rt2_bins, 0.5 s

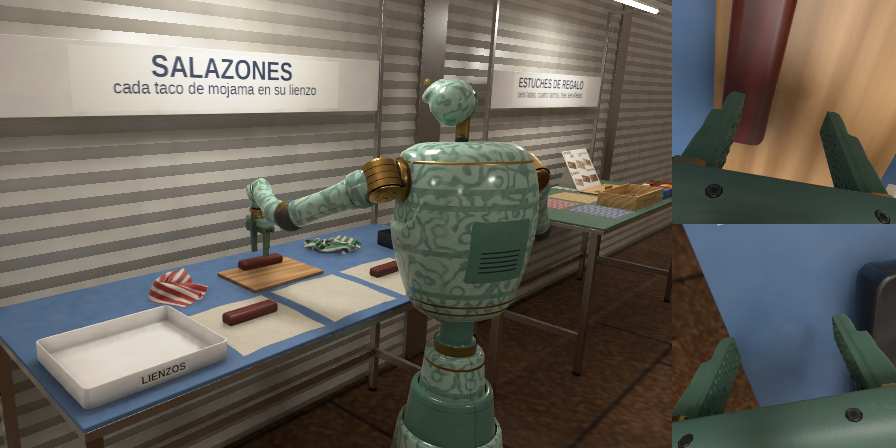R 374 -241 100, 0 0 -100, 92 39 -1, 72. L 545 455 84, 0 0 -100, -94 -34 0, 60. Base. Camera -1288 900 643, 90 -36 -24, -36 -93 2

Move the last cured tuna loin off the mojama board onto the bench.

0 128 128 128 128 128 128 88 152 121 112 126 128 127 116 128 128 128
